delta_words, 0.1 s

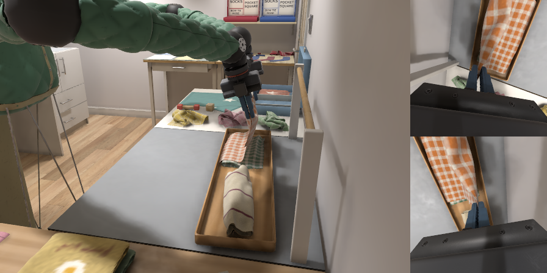R 132 314 947, 31 95 4, 94 -30 -18, 3. L 169 318 1144, 26 95 -17, -94 29 18, 8. Base. Camera 494, 0 38 93, 100 1 0

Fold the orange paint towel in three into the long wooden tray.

R right 13 down 14 near 3 tipnear 1 tipright 2 open 2 L right 13 down 15 near 3 tipnear 1 tipright 2 close 4
